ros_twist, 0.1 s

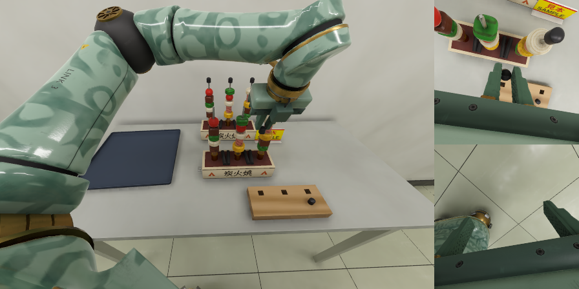R 368 -434 597, 0 0 -100, 0 -100 0, 110. L 526 96 1057, 33 21 -92, 53 -85 0, 17. Base. Head 30 42. Camera 184 42 1277, 64 37 -67, 50 -87 0

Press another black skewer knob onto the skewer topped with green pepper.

right_twist: {linear: {x: 0.000, y: 0.000, z: 0.000}, angular: {x: 0.00, y: 0.00, z: 0.00}}
right_gripper: {position: 0.110}
left_twist: {linear: {x: 0.032, y: 0.151, z: 0.146}, angular: {x: 0.00, y: 0.00, z: 0.00}}
left_gripper: {position: 0.000}
cmd_vel: {linear: {x: 0.000, y: 0.000}, angular: {z: 0.00}}
head: {pan: 0.00, tilt: 0.00}
